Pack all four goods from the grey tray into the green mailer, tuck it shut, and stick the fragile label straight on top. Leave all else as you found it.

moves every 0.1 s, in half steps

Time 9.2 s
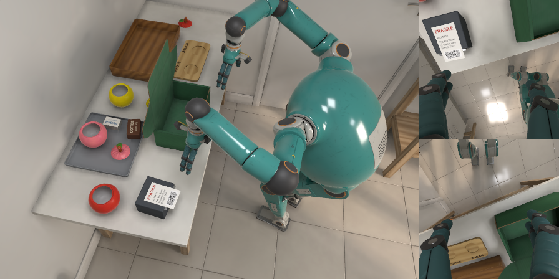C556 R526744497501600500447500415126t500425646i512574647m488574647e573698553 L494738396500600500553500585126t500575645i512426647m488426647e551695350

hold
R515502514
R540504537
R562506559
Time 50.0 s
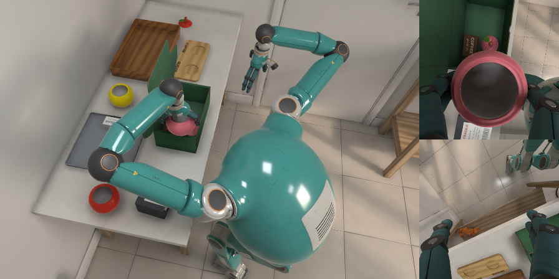C556 R555753500501600500438500422126t500425646i512574647m488574647e627712496 L478742436508597524599495488105t500562646i512441647m488441647e434690356

L516516611503476503500e531488604
L512516612503476503500e536494600
L508518611503474503500e541498596
L504518611504474505500
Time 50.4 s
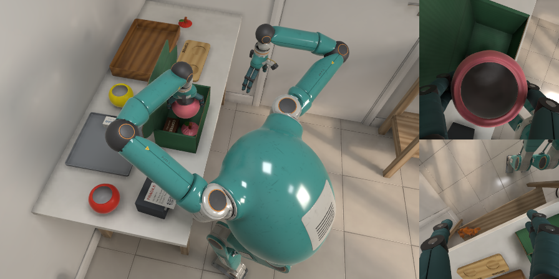C556 R555753500501600500438500422126t500425646i512574647m488574647e627712496 L480746460501597525600497507105t500562646i512441647m488441647e442688378

L501518609504472505500
L499518604506474504500
L497516592506476504500
L495512573505480503500
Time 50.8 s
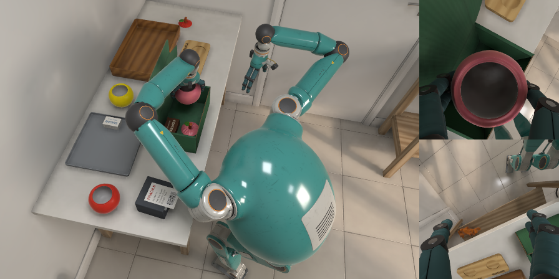C556 R555753500501600500438500422126t500425646i512574647m488574647e627712496 L481750481493596527597500524105t500562646i512441647m488441647e452692396

L494508557505484503500
L494504538503490503500
L497500516503496501500
hold
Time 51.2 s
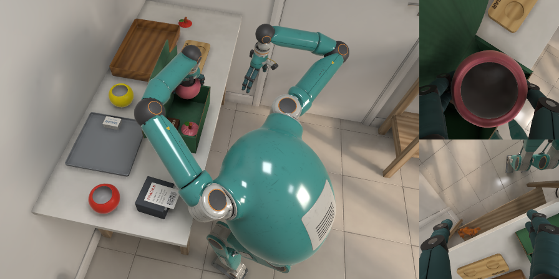C556 R555753500500600500438500421126t500425646i512574647m488574647e627712496 L480751488491596528595500530105t500562646i512441647m488441647e457694403

hold
hold
L501526497500498500500
L503556497e494516506
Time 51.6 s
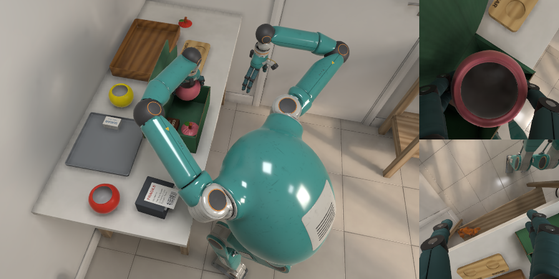C556 R555753500500600500438500422126t500425646i512574647m488574647e627712496 L480756487491596528595500531105t500562646i512441647m488441647e457695403

L503578497500498500500e492524509
L503582497e491530510
L503586497e492536513
L502576499e494534513
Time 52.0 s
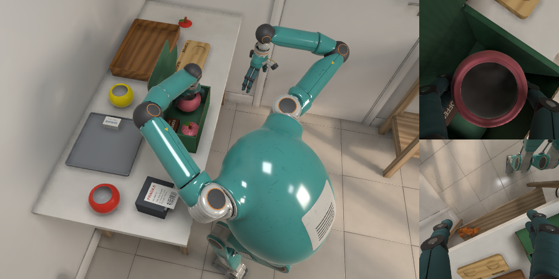C556 R555753500500600500438500422126t500425646i512574647m488574647e627712496 L481774487490595528595501532105t500562646i512441647m488441647e455701405

L502556499e494528508
L500536500e498518507
L499524498e499510504
L502516499e501504502
